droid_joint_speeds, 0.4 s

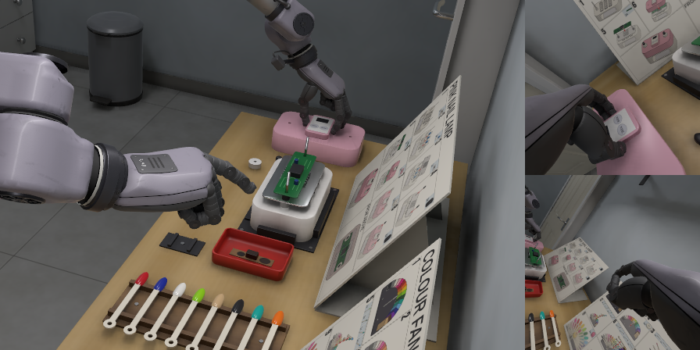R joints -34 23 127 66 -38 -53, 329 -200 293, 35 33 -88, 64 60 48, 0, tips 32 78 95, 26 110 122, 5 41 64, -11 37 59, -27 36 54. L joints -9 33 59 69 -23 -42, 317 540 58, 0 0 -100, -100 -2 0, 46, tips 14 -17 124, 23 -78 125, 5 -78 125, -11 -40 60, -27 -38 54. Torso joints 700. Base. Camera 540 -801 759, -21 82 -53, 95 30 10

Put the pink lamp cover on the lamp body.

[0.00, 0.00, 0.00, 0.00, 0.00, 0.00, 1.00, 0.000, 0.000, 0.000, 0.000, 0.000, 0.000, 0.000, 0.000, 0.000, 0.000, 0.000, 0.000, 0.000, 0.000, 0.000, -0.11, 0.04, 0.20, -0.19, -0.01, 0.28, 0.67, 0.000, 0.000, 0.000, 0.000, 0.000, 0.000, 0.000, 0.000, 0.000, 0.000, -0.002, -0.004, 0.000, -0.002, -0.003, 0.000, 0.000, 0.000, 0.000]
